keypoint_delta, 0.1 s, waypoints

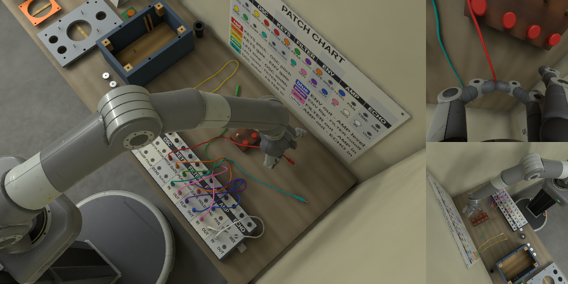R 204 1132 340, 25 96 -8, 53 -7 84, 0, tips 0 -14 158, 30 95 176, 0 6 161, -30 95 176. Base. Camera 1184, -2 95 32, 100 2 0

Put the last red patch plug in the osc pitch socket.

R516492504t500506497i500501499m500490494r500501500 B500500500
